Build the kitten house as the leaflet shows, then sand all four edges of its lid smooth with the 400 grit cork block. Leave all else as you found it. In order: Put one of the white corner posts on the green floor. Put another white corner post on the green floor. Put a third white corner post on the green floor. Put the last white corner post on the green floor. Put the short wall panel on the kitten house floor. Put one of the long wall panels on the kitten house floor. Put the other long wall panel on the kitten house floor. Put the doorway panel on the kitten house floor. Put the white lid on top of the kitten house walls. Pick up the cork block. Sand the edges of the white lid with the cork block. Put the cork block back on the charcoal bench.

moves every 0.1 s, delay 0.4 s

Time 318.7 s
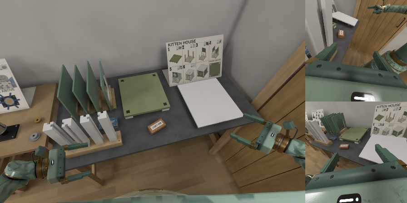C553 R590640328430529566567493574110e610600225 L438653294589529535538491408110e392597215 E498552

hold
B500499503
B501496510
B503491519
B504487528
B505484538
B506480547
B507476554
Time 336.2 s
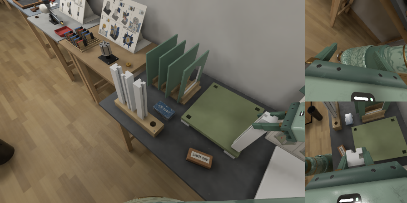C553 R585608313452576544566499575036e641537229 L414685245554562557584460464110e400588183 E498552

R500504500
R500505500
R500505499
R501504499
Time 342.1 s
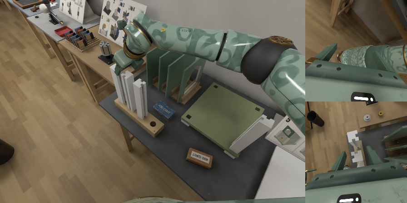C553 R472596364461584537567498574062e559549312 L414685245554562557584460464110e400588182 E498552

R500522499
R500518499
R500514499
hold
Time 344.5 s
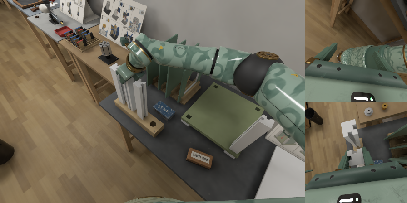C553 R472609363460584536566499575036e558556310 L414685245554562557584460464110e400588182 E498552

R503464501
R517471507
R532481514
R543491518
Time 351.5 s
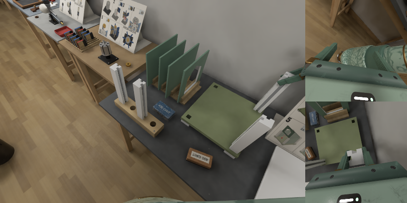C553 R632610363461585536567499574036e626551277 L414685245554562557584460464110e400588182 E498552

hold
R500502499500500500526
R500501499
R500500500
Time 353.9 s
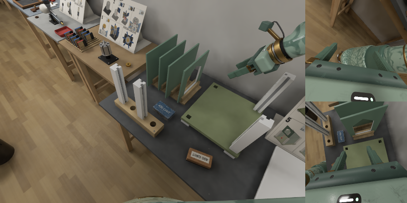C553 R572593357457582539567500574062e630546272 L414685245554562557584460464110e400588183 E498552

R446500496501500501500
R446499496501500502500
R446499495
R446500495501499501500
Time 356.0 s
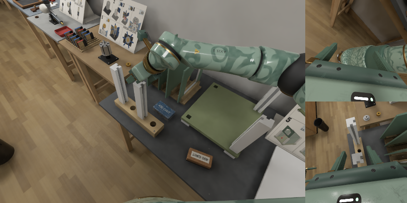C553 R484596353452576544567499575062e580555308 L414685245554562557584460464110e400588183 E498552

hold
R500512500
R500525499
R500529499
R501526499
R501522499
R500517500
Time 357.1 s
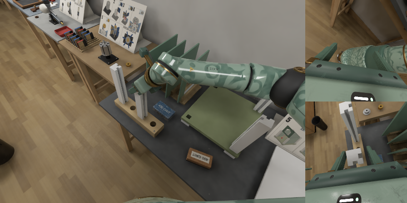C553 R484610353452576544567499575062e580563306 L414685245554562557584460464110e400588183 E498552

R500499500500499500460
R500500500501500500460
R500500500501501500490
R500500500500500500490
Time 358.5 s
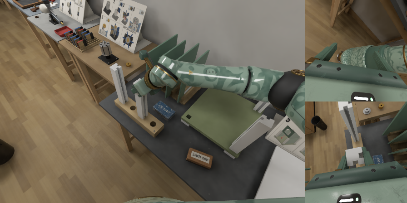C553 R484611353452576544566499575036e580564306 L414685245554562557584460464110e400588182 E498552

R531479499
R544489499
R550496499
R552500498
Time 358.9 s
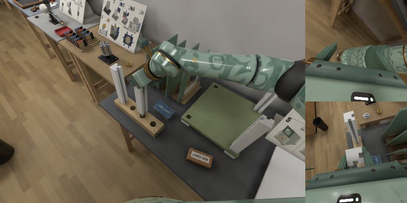C553 R485599353452576544566499575036e581558308 L414685245554562557584460464110e400588182 E498552

R552500498e541494476
R552500498e539492474
R553500498
R552500498
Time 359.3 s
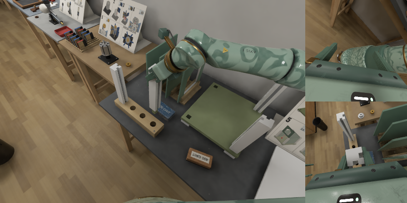C553 R502594353452576544566499575036e596554303 L414685245554562557584460464110e400588182 E498552

R548500498
R536504499
R523508499
R511512500
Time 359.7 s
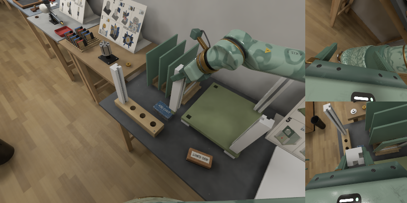C553 R525594352452576544566499575036e614552291 L414685245554562557584460464110e400588182 E498552

R503514500
R500509499
R500502499
hold
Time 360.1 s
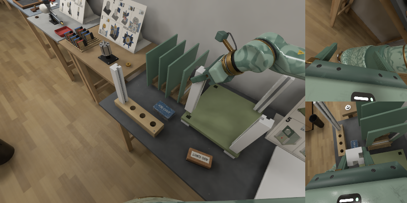C553 R541596352452576544566499575036e623551282 L414685245554562557584460464110e400588183 E498552

hold
hold
R500500500
R500502499
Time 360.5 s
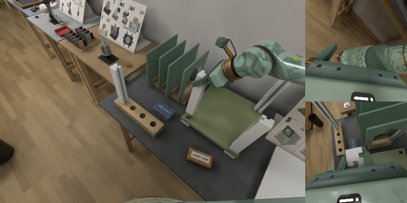C553 R542600352452576544566499575036e623553281 L414685245554562557584460464110e400588182 E498552

R500504499
R500505499500501500500
R500505499
R499504499
R500505500
R500505500
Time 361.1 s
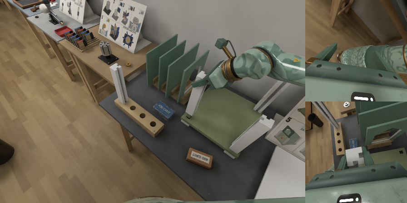C553 R542601352452576544566499575036e623553281 L414685245554562557584460464110e400588182 E498552

R500504499
R500504499
R500504500
R500504500
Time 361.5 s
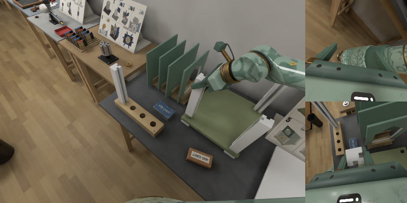C553 R541603352452576544567499574036e623554281 L414685245554562557584460464110e400588182 E498552

R500505499
R501505499
R500504500
R500504500
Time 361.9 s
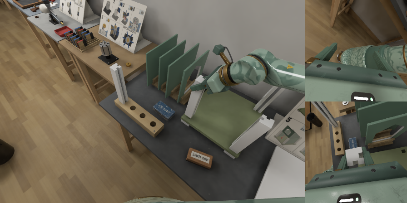C553 R541606352452576544567499574036e623555281 L414685245554562557584460464110e400588182 E498552

R500505499
R501505499
R500504499
R500504499
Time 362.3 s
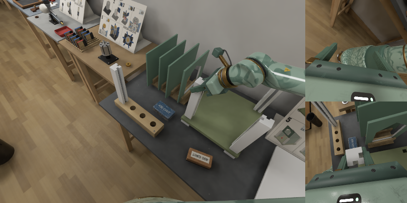C553 R541608352452576544567499574036e622556281 L414685245554562557584460464110e400588182 E498552

R500505499
R500505500
R500504500
R500499500
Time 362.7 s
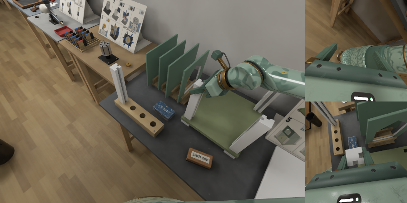C553 R541611352452576545567499574036e622557281 L414685245554562557584460464110e400588182 E498552

hold
hold
hold
hold
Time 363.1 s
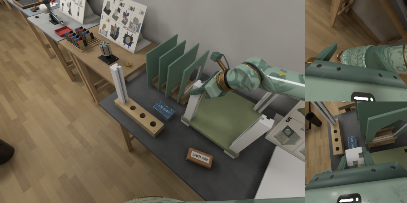C553 R541612352452576545567499574036e622558281 L414685245554562557584460464110e400588183 E498552

hold
R500499499500500500526
R500500499
hold
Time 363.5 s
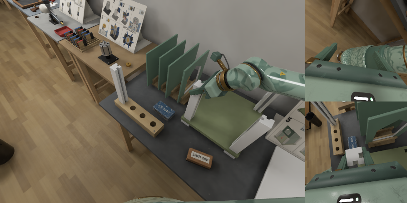C553 R541612352452576544567499574036e622558281 L414685245554562557584460464110e400588183 E498552

hold
hold
hold
hold
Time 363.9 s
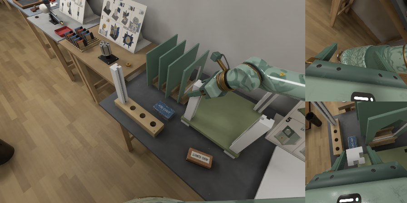C553 R541612352452576545567499574062e622558281 L414685245554562557584460464110e400588183 E498552

R501490499
R502475499
R500462499
R497455499
R483463503
R464481509
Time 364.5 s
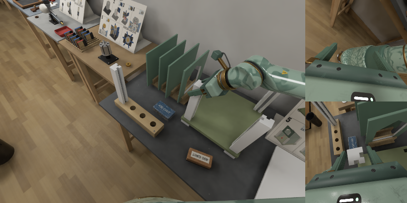C553 R542609351452576544567499574062e623557281 L414685245554562557584460464110e400588182 E498552

R452494514
R448499515
R448500515500499500500e459501533
R448500514
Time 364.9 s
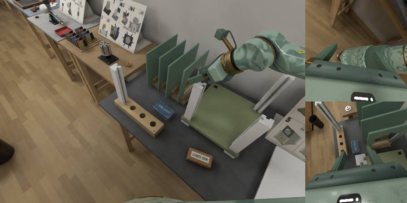C553 R536593352452576545567499574062e622551283 L414685245554562557584460464110e400588183 E498552

R448499515
R448500515
R448500515
R447499515
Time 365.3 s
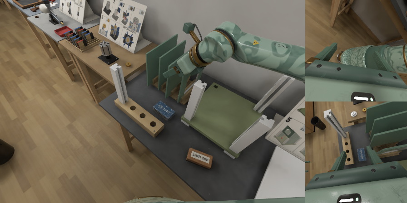C553 R514592358452576543566499575062e606553297 L414685245554562557584460464110e400588183 E498552

R447499515
R448500515
R449501515
R451501515
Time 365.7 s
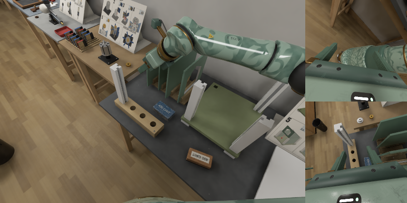C553 R491592364452576543566499575062e586553307 L414685245554562557584460464110e400588183 E498552

R460504515
R473509515
R486509511
hold
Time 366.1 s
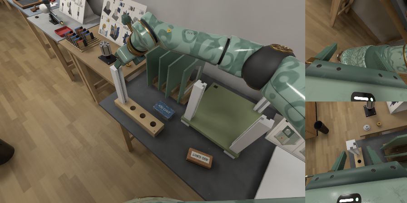C553 R468593370452577543566499575062e561553311 L414685245554562557584460464110e400588183 E498552

hold
hold
hold
R500503501
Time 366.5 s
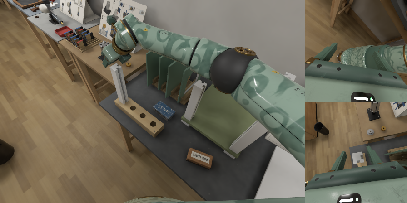C553 R458596375452577543566499575062e543553308 L414685245554562557584460464110e401588183 E498552

R500513501
R501523500
R501527500
R501527499
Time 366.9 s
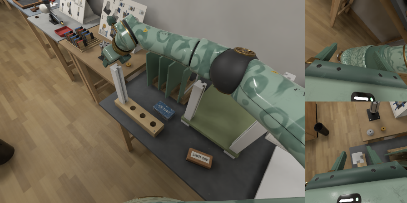C553 R458596375452576544566499575062e543553308 L414685245554562557584460464110e400588183 E498552

R500522499
R500516499
R500509500
hold
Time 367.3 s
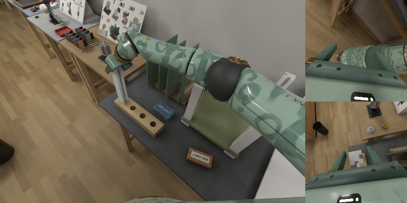C553 R458607376452576543566499575062e541559306 L414685245554562557584460464110e400588183 E498552

hold
R501499499500500500460
R501500500500500500460
R501500500500500500460
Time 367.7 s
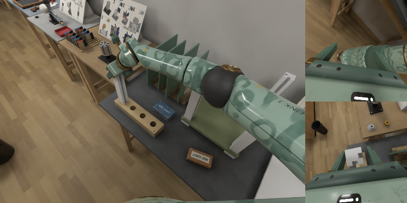C553 R458612376452576544566499575062e540561305 L414685245554562557584460464110e400588183 E498552

R500500500500500500490
R500500500501500500490
R501500500501500500490
hold
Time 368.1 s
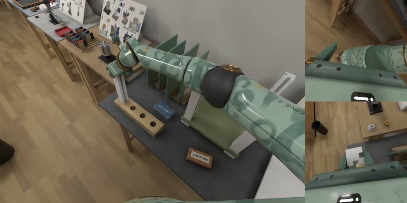C553 R458612375452576543566499575036e540562305 L414685245554562557584460464110e400588183 E498552

hold
hold
hold
hold
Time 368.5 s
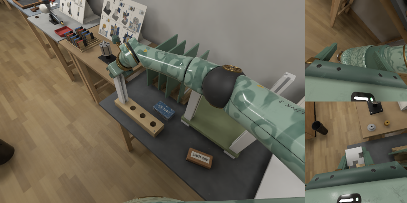C553 R458612375452576544566499575036e541562306 L414685245554562557584460464110e400588183 E498552

R500488501
R500476501
R500467500500500500500
R502465498
R514470492500504500500
R529480484500508500500
R541490478500511500500
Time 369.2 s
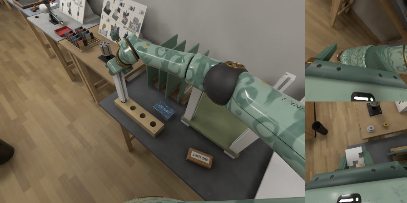C553 R458605375452576544566499575036e542557307 L414685245554562557584460464110e400588182 E498552

R546497475499512500500
R547500474499512500500
R546500474499512500500
R547500474500513500500
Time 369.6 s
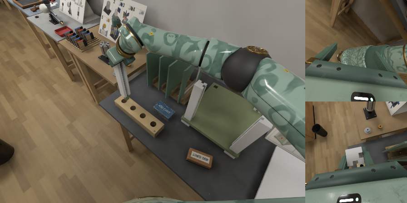C553 R465595372455576547571498571036e553553310 L415686245554562557584460464110e401588183 E498552

R548500474500513500500
R548500474499513499500
R547500474499513499500
R547500474499513500500e535490487
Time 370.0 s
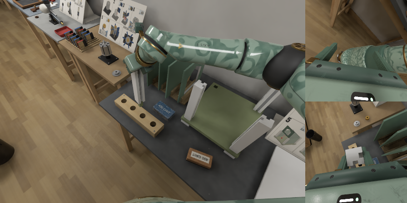C553 R487594360465576555584499555036e579551309 L414685245554562557584460464110e400588183 E498552

R547500474499513500500e532476488
R548500474500513499500e528463488
R548500473500514499500e524457487
R548499473499514499500e521455485
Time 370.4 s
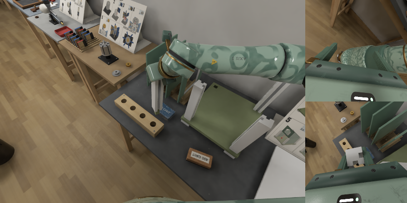C553 R508594350476576561593499538036e595549305 L414685245554562557584460464110e400588183 E498552

R548500475499513499500e516453483
R551500481499514499500e515459480
R552500490499515499500e520471477
R551500507499515500500e521486476
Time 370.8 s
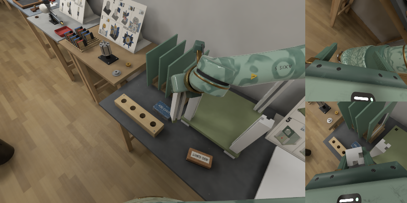C553 R528594338488575565598499519036e606532299 L414685245554562557584460464110e400588182 E498552

R547500522500514500500e521497479
R541500532500514499500e513503488
R536500539500514499500e504503497
R530500543500513500500e498502503
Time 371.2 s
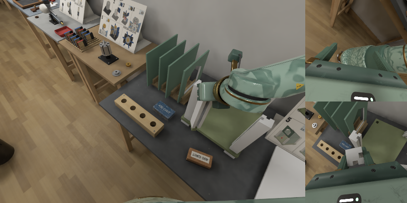C553 R547594333500576565600499502036e612521292 L414685245554562557584460464110e400588183 E498552

R526499546501512500500e492502509
R523499547501512500500e487503514
R523499547501513500500
R523499547501513500500
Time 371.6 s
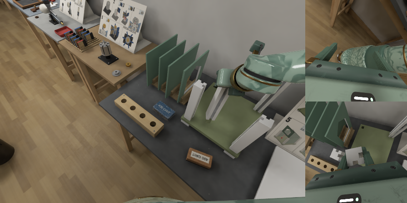C553 R565594346513576564598499481036e618521286 L414685245554562557584460464110e400588183 E498552

R523499547501512500500
R523499547501512500500
R523499546501512500500
R522499546501512500500
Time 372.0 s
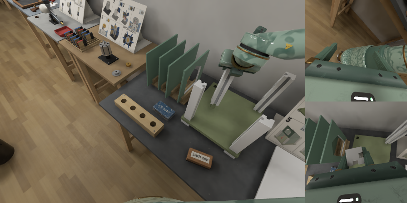C553 R576594366525576560593500462036e613522291 L414685245554562557584460464110e400588182 E498552

R521499545501512499500
R517502536501509499500
R511505525502506500500
R506510513501503500500
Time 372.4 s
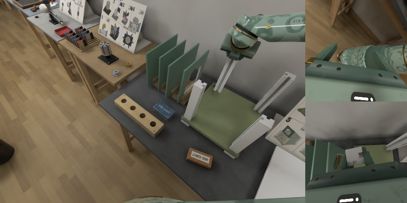C553 R586594386535576555584500446036e604527299 L414685245554562557584460464110e400588182 E498552

R502513504
R499509500
hold
hold
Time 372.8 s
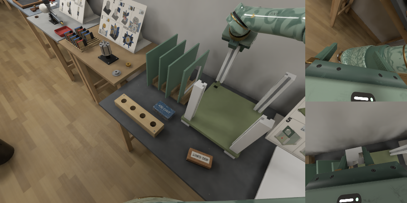C553 R594596403543576549575501434036e588537308 L414685245554562557584460464110e400588182 E498552

hold
hold
R499500500
R498502500
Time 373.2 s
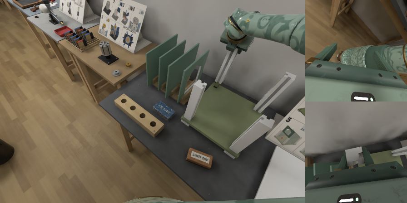C553 R594599403543576549575501434036e587539308 L414685245554562557584460464110e400588182 E498552

R498503500
R499503500
R500504500
R500504499
R500505499
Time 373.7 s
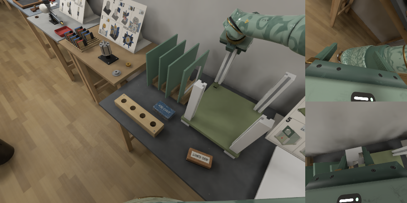C553 R593601403543576549575501434036e586540308 L414685245554562557584460464110e400588182 E498552

R500505499
R500505499
R500504499
R500504499
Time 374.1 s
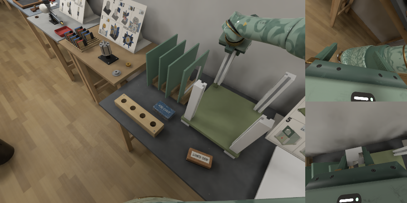C553 R593602404543576549575501434036e586541309 L414685245554562557584460464110e400588182 E498552

R499504499
R499504499
R500504499
R500504499
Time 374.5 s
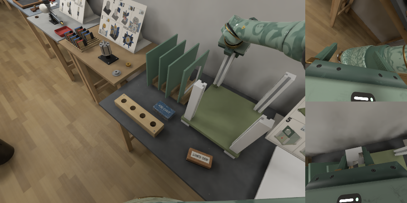C553 R594605404543576549575501434036e586542309 L414685245554562557584460464110e400588182 E498552

R500505499
R500505499
R500504499
R500504499
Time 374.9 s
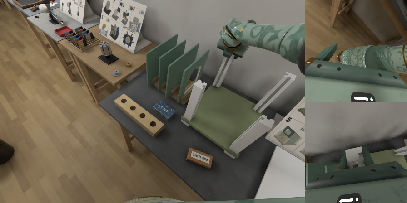C553 R593607404543576549575501434036e585544309 L414685245554562557584460464110e400588182 E498552

R500504499
R500504499
R500504500
R499503499
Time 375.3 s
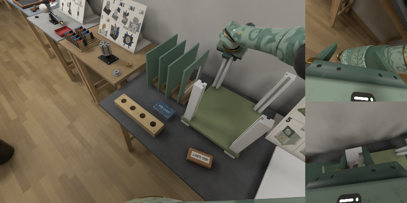C553 R593610404543576549575501434036e584546309 L414685245554562557584460464110e400588182 E498552

R499503499
hold
hold
R500500500
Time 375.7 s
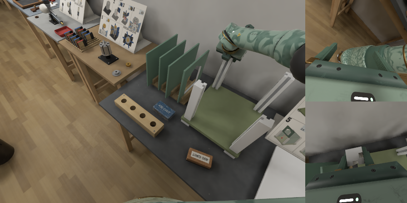C553 R594611404543576549575501434036e583547309 L414685245554562557584460464110e400588183 E498552

hold
hold
hold
hold
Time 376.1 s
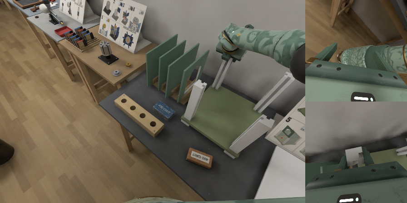C553 R594611404543576549575501434036e583547309 L414685245554562557584460464110e400588183 E498552

hold
R500500499500500500526
hold
hold
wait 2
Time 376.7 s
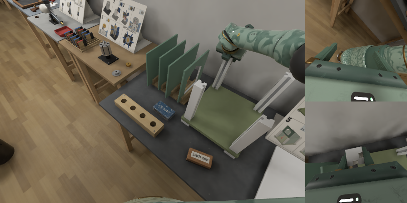C553 R593611404543576549575501434040e583547309 L414685245554562557584460464110e400588182 E498552

hold
R500499500
R499492499
R498482498
R498475497
R498472497
R498475498
